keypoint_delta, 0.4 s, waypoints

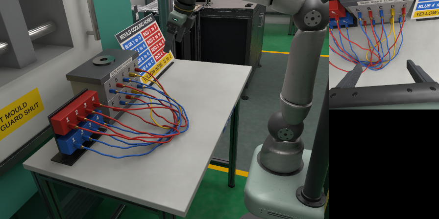R 2 355 1020, -31 94 14, 40 0 91, 100. Base. Camera 664, -4 52 85, 100 8 0

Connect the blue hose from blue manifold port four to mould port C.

done
